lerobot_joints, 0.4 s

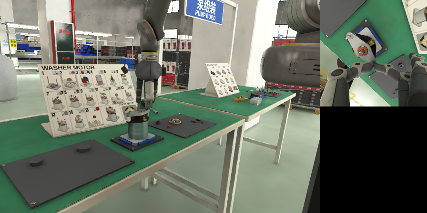R joints -17 42 -27 115 27 36 14, 542 -48 124, 0 0 -100, 52 -85 0, 3, tips 0 -15 158, 30 103 173, 0 11 160, -30 106 172. Torso joints 879. Base. Camera 184 688 328, 37 -90 -24, -92 -39 5
{"j1.pos": -16.9, "j2.pos": 42.5, "j3.pos": -26.8, "j4.pos": 114.7, "j5.pos": 27.0, "j6.pos": 35.8, "j7.pos": 14.0, "grip.pos": 2, "thumb_x.pos": 0.0, "thumb_y.pos": -15.0, "thumb_z.pos": 158.1, "index_x.pos": 30.3, "index_y.pos": 102.8, "index_z.pos": 172.6, "middle_x.pos": 0.0, "middle_y.pos": 10.9, "middle_z.pos": 160.1, "ring_x.pos": -30.3, "ring_y.pos": 106.0, "ring_z.pos": 171.6, "t1.pos": 879.0, "forward.pos": 0.0, "left.pos": 0.0, "turn_left.pos": 0.0}

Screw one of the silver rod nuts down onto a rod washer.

{"j1.pos": -18.4, "j2.pos": 43.1, "j3.pos": -28.7, "j4.pos": 114.7, "j5.pos": 29.3, "j6.pos": 36.8, "j7.pos": 21.2, "grip.pos": 4, "thumb_x.pos": 0.0, "thumb_y.pos": -17.9, "thumb_z.pos": 158.2, "index_x.pos": 30.3, "index_y.pos": 105.9, "index_z.pos": 170.8, "middle_x.pos": 0.0, "middle_y.pos": 13.0, "middle_z.pos": 160.1, "ring_x.pos": -30.3, "ring_y.pos": 107.1, "ring_z.pos": 171.4, "t1.pos": 879.1, "forward.pos": 0.1, "left.pos": 0.0, "turn_left.pos": 0.0}
